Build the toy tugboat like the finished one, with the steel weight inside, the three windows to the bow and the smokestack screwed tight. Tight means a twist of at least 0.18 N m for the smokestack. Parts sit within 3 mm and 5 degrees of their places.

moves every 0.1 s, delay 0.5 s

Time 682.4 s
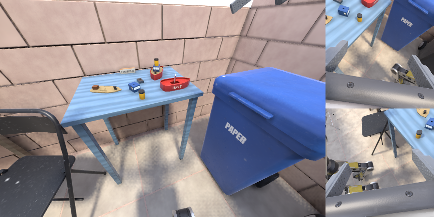C539 R539495320420560495497505600110e612514282 L432501291559560554570495429110e370527232 E491539

hold
B504500497
B516500488
B532499477
B545499467
R501501502 B554498461
L501500501 B559498458
B558498458
B552498462
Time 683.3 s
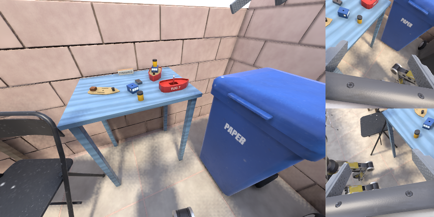C538 R541494319420560496499504600110e613513280 L433499291560560553569495428110e371525230 E491539

B541498470
B528499480
B512500491
R499499498 L499500497
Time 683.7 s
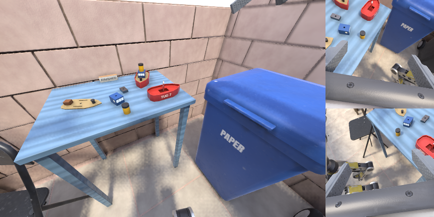C538 R537491324420560497500505600110e608510283 L428497298560560553569494428110e365522234 E491539

L499499497
hold
hold
hold
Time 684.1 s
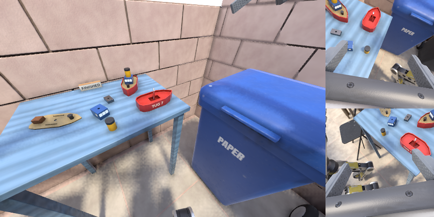C540 R542496320420560496499505600110e614515280 L434502292560560553570494428110e371527232 E491539

E501500
E516500
E543500
E571500
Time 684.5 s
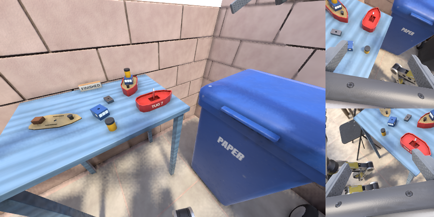C539 R541494321420560495497505600110e614513283 L433499292559560554571495429110e372525232 E491539

E585500
E577500
E551500
hold
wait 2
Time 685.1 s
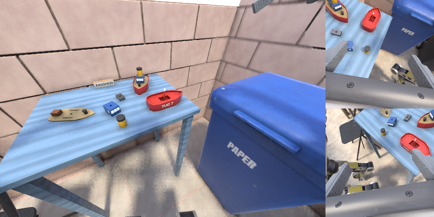C539 R550494317420560503507505600110e618513272 L440499298564560548564495423110e373525245 E496539

hold
hold
hold
L504508508500495500460
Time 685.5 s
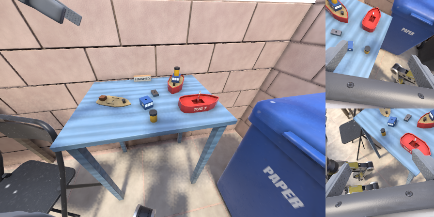C539 R573496296425560527537505593110e625515233 L462501312575560527537495407110e382527282 E514539

L508517517500489501460
L513526528500482502462
L516531536500476502500
L518534541500474502500
L518534542500474501500
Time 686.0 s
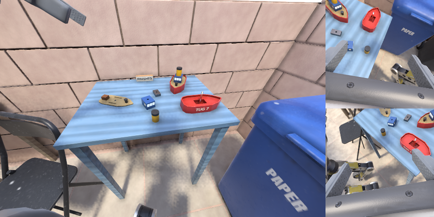C539 R574496295425560528539505592110e625515231 L464501313576560526536495407107e383527284 E515539

L518534543500474501500
L518534542499474502500
L518537537499474502500
L517540533499474501500
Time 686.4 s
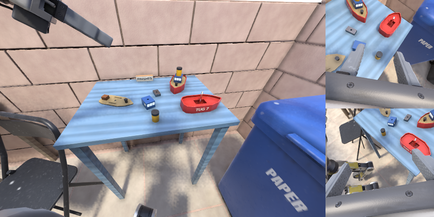C539 R574496295425560528539505592110e625515231 L470513325564562546561496421054e384528285 E515539

L516541531499474501500
L515540531499473502500e539506529
L515539531499473502500
L515538532499474501500
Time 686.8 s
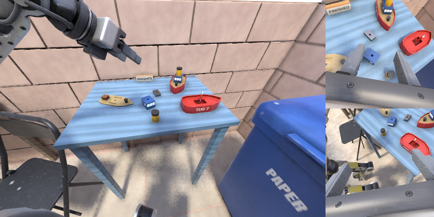C539 R574496295425560528539505592110e625515231 L478527343541564565586497449054e392529296 E515539

L516538533498474501500
L516537532498474501500e548501517
L514531527498478501500e542491512
L510523521499483500500e534492508
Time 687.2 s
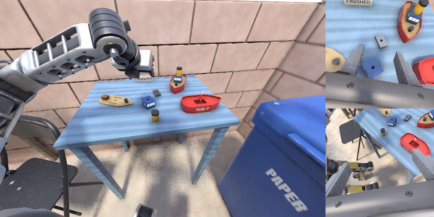C539 R574496295425560528539505592110e625515231 L485545356513566574599498485054e407532309 E515539

L506515514500489500500
L503509508500494500500
L501503503500497500500
hold
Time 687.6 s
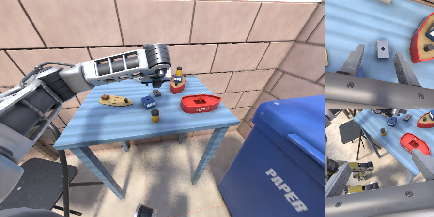C539 R574496295425560528539505592110e625515230 L492561370484568572598500522054e428535318 E515539

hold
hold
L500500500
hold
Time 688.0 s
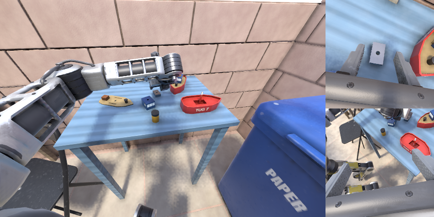C539 R574496295425560528539505592110e625515230 L494567375474568569593500536054e438534320 E515539

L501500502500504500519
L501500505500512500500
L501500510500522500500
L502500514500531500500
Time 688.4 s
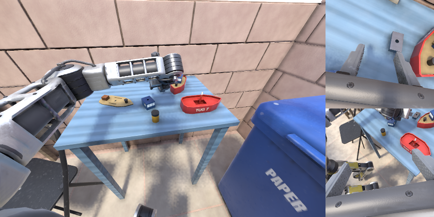C539 R574496295425560528539505592110e625515230 L494567375473568569593500536054e439534320 E515539

L503499515500537500500
L503499514500539500500
L503499513500539500500
L503500512500539500500
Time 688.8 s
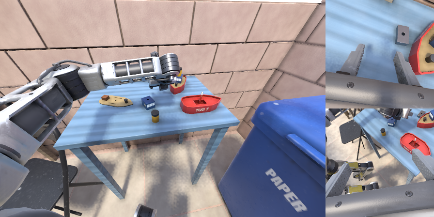C539 R574496295425560528539505592110e625515230 L494567376482568571597500525054e436534319 E515539

L502500511500537499500e482497492
L501499510501534499500
L501497509501532499500
L501499507501530500500
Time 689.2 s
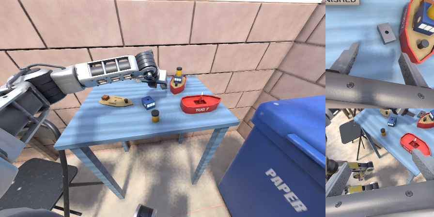C539 R574496295425560528539505592110e625515230 L496567382520568570596500472073e421535315 E515539

L501499506501528500500
L501499503501523499500
L501499502500517499500
L500501501500510500500
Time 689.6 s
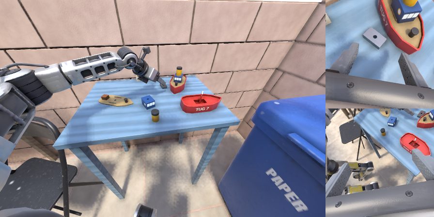C539 R572495295425560528538505592110e623514230 L494565386553568551570500428073e411534311 E515539

L501500501501506500500
hold
hold
hold
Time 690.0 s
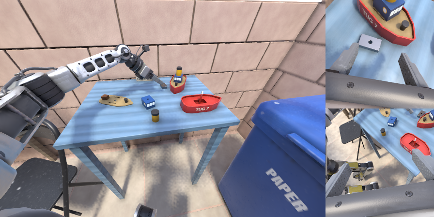C539 R572495294425560528538505592110e623514230 L494564389568567531542500409073e416537313 E515539

L504502510
L509504519500499501500
L513509519
L512514515
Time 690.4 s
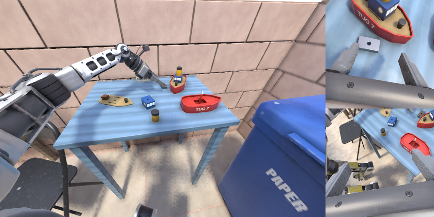C539 R572495294425560528538505592110e623514230 L494564389571566524532500405073e419538314 E515539

L510518509
L509518505
L507514503
L504510502
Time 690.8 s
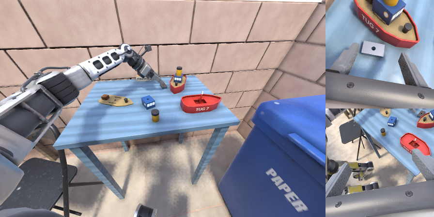C539 R572495295425560528538505592110e623514230 L497566394570567524532500405073e424538316 E515539

hold
L500501500
L500500500500500500460
L500501500500500500460
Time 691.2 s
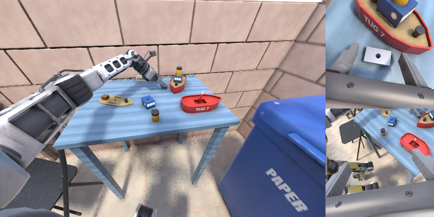C539 R572495294425560528538505592110e623514230 L501573397570567524533500405073e433540318 E515539

L501501500500500500460
L501501500500500500490
L501501500500500500490
L500501500500500500490
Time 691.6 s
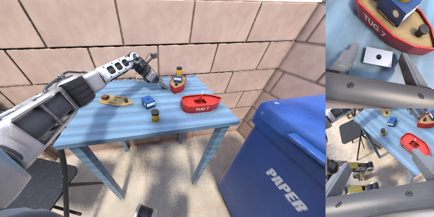C539 R572495294425560528538505592110e623514230 L502574398570567524533500405073e435541318 E515539

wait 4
L500490500
L501478500500499500500
L503462498500496500500
L505456495500491500500
L512460488500484500500
L518471481500479500500
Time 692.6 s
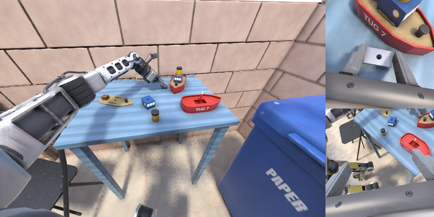C539 R572495294425560528538505592110e623514230 L502575398570567524533500405049e435541318 E515539

L523482476500477499500
L525490473499476499500
L527496471499476499500
L529497469499474499500
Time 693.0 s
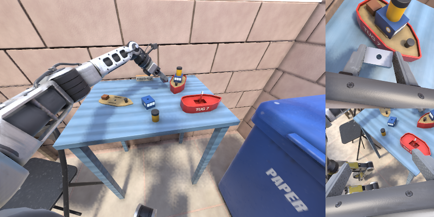C539 R572495294425560528538505592110e623514230 L503561397568567529539500408049e432535318 E515539

L528497468500473499500
L529496467500471499500
L529496466500470499500
L529497464500470500500
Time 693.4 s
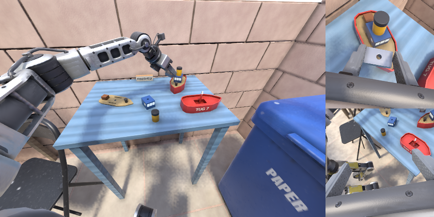C539 R572495295425560528538505592110e623514230 L512553387555568549566501425049e425526316 E515539

L528499464500471500500
L525500468500475500500
L521500473500479499500
L515501480500484499500
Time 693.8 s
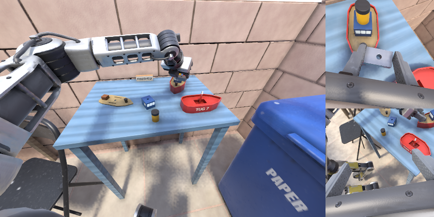C539 R572495295425560528538505592110e623514230 L524552374533567567590500456049e437519317 E515539

L511501485500488500500
L506501491500493500500
L504500495500497500500
hold
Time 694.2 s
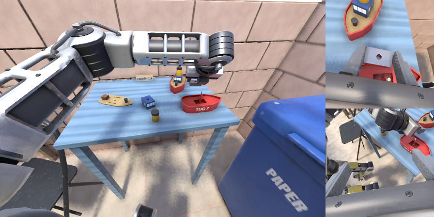C539 R572495294425560528538505592110e623514230 L536551359503567574600500496049e462514315 E515539

L501500499500499500500
L500500500
hold
hold
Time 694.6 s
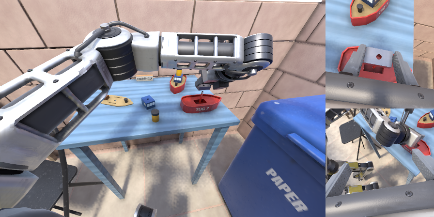C539 R572495294425560528538505592110e623514230 L541551352489567574599500514049e474514311 E515539

L499502500500501500500
L500505499501501500500
L500508499
L500511499
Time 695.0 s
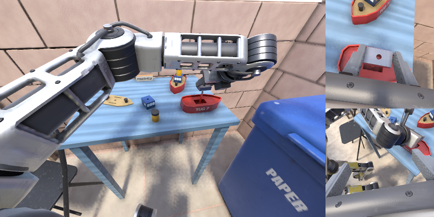C539 R572495294425560528538505592110e623514230 L541552351488567573599500516049e475515310 E515539

L500518500
L500524500
L500528499
L500527500
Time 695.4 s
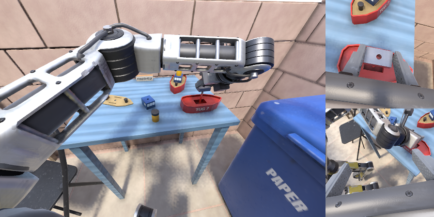C539 R572495295425560528538505592110e623514230 L541553351489566574599500515049e475515311 E515539

L500520500
L500511500
L500505500
L500502500500500500514
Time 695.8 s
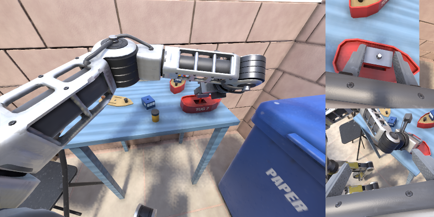C539 R572495295425560528538505592110e623514230 L541562351489566574599500515049e475519311 E515539

hold
hold
L500501499
hold
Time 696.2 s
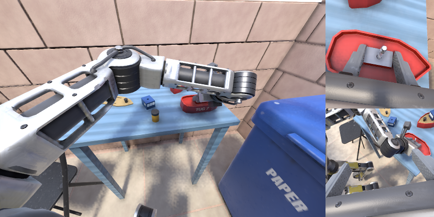C539 R572495294425560528538505592110e623514230 L541569351489566574599500515049e475523312 E515539

hold
L500499499
L501492492
L500485485
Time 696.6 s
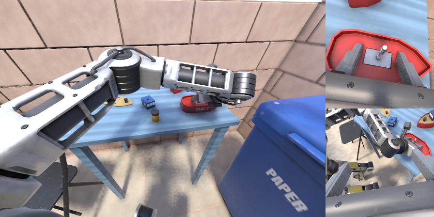C539 R572495294425560528538505592110e623514230 L541569351489566574599500515063e476524312 E515539

L486482483500502500500
L469484487499503500500
L456489495499504500500
L451496503499505500488
L448500507499505500500
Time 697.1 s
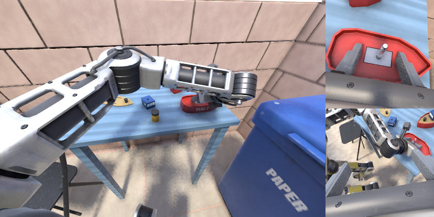C539 R572495295425560528538505592110e623514230 L541569350489566574599500515063e476523312 E515539

L447501509499505500500
L448502509499505500500
L448502509499505501500
L448502509499505501500
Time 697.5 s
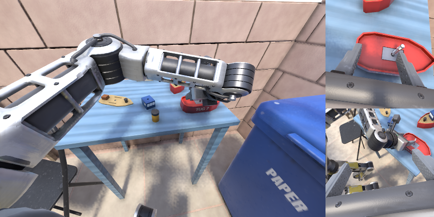C539 R572495294425560528538505592110e623514230 L530562345492567574599500511063e464518315 E515539

L449501509499505500500
L449502509499505500500e441506477
L449501510499505500500e443504471
L449501511499505500500
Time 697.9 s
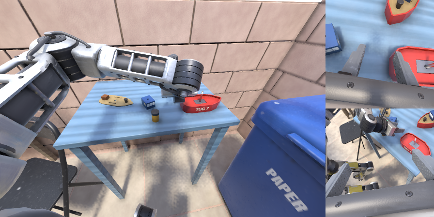C539 R572495294425560528538505592110e623514230 L508562348498567574600499503051e438518317 E515539

L449501511499505501500
L448502510499505501500
L448501508499505500500
L448501507499505500500
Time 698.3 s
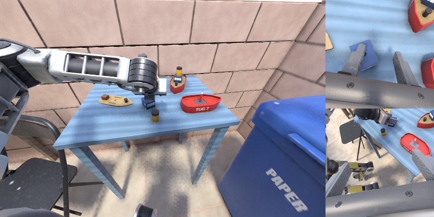C539 R572495294425560528538505592110e623514230 L486563352504568573600499495051e412521311 E515539

L448501506500506500500
L448502507500506500500
L450502507499505501500
L458501507499504501500
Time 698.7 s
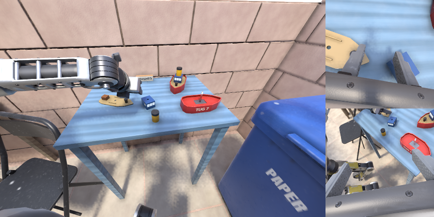C539 R574496295425560528539505592110e625515231 L467564358509569571599500487051e393526296 E515539

L466501505499503501500
L478501503500502500500
L488500502500502500500
hold
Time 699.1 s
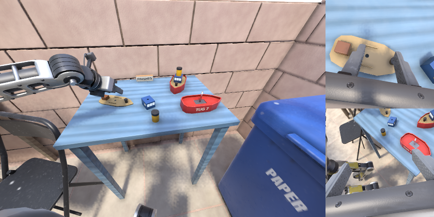C539 R574496295425560528539505592110e625515231 L444565361516570570598499479051e379531277 E515539

hold
hold
L500500500
L500502501
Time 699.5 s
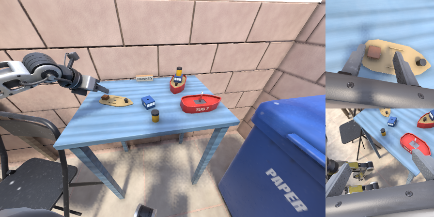C539 R574496295425560528539505592110e625515231 L430565363519571568597500474051e376534268 E515539

L501508503
L502515506
L502520508
L502520508
L502515507
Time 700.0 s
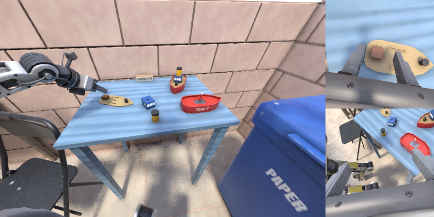C539 R574496295425560528539505592110e625515231 L428565363519571568596500473051e376534268 E515539

L501508504
L500504501
hold
hold
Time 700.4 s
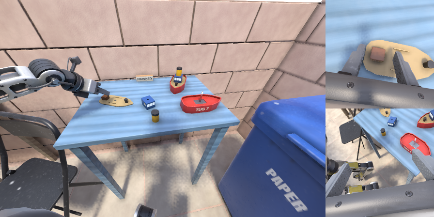C539 R574496295425560528539505592110e625515231 L429571366519571568596500473051e376534270 E515539

L501500500500500500460
L501500501500500500460
L500501501500500500460
L500501500500500500490
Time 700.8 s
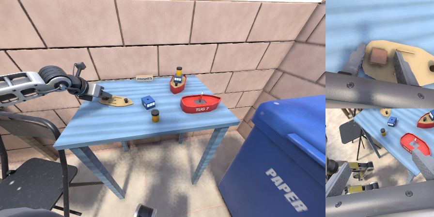C539 R574496295425560528539505592110e625515231 L429575367519571568596500473051e377534272 E515539

L500501500500499500490
L500501500500500500490
L500501500500500500500
hold
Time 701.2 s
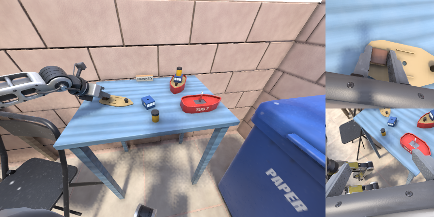C539 R574496295425560528539505592110e625515231 L430575368519571568596500473027e377534272 E515539

hold
hold
hold
L501490500
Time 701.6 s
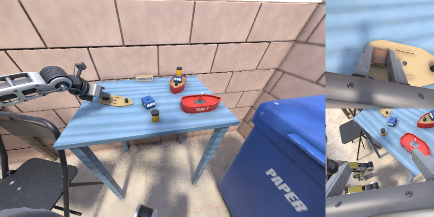C539 R574496295425560528539505592110e625515231 L430575368519571568596500473027e377534272 E515539

L504478499
L515466498501498500500
L528463496501496501500
L540469494502495501500e512488525
L547479492502495501500e517484531
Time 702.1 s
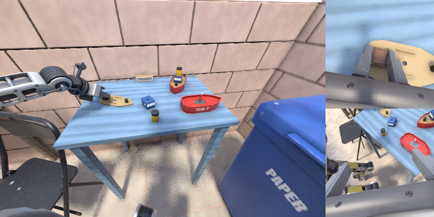C539 R574496295425560528539505592110e625515231 L430575368519571568596500473027e377534272 E515539

L550486492502494501500
L550489492501494501500
L551490492501494501500
L551490492502494501500
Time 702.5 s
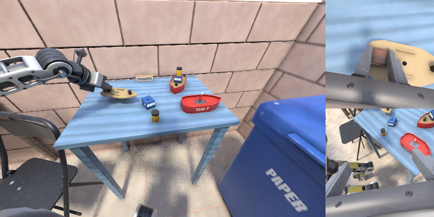C539 R574496295425560528539505592110e625515231 L438561366516570569597501477027e378532276 E515539

L551489491502494501500e544480537
L551489491501494501500e550479534
L551489492502494501500e553481530
L551490492502495501500e556483525
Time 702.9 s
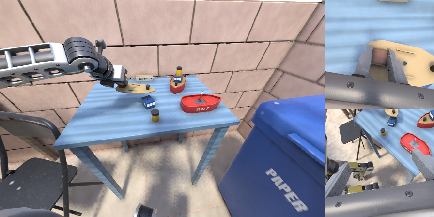C539 R572495294425560528538505592110e623514230 L457555362508569572599503486027e386524289 E515539

L551490491502495501500e558483519
L551489491501494501500e560485514
L551490491501494501500
L551491491502495501500
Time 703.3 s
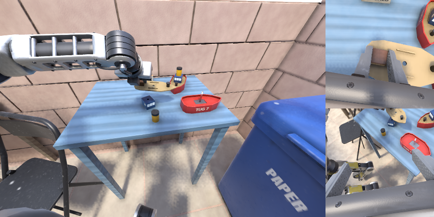C539 R574495295425560528539505592110e625515231 L481551359500567574600506495027e406517306 E515539

L551497491502495501500
L550504491501494501500e561495494
L541511492501495501500e551493490
L530513495501497501500
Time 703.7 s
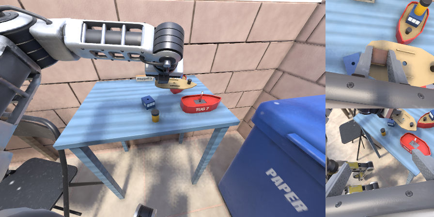C539 R572495295425560528538505592110e623514230 L500546354492565575600508504027e429509314 E515539

L517512497501498501500
L509509499
hold
hold
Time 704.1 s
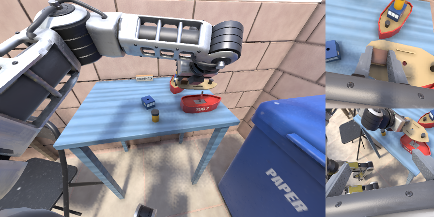C539 R572495295425560528538505592110e623514230 L522546350484564575599509513027e456507314 E515539

hold
hold
hold
L500502500
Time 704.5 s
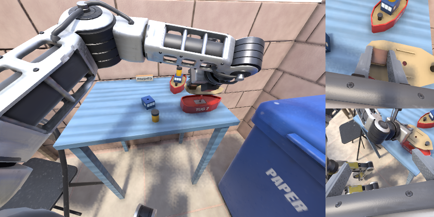C539 R574495295425560528539505592110e625515231 L530551350481562576598511516027e469508312 E515539

L500504500
L500506500
L500506500
L500506499
L500506499
L500505499
